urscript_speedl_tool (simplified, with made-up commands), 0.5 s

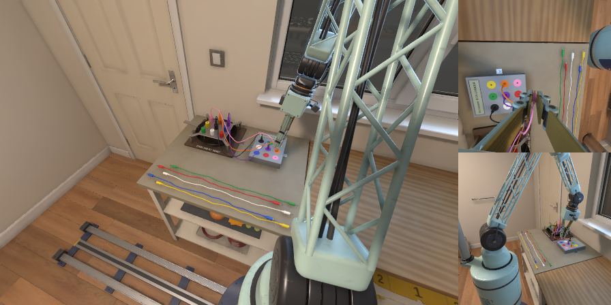R 222 576 641, -20 97 -11, -49 -20 -85, 10. Base. Camera 1560, 0 71 71, 100 0 0

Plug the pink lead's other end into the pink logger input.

speedl(in_tool([0.023, -0.072, 0.013, 0.14, -0.64, -0.31]), a=5)
rq_move(255)
set_base([0.000, 0.000, 0.000])
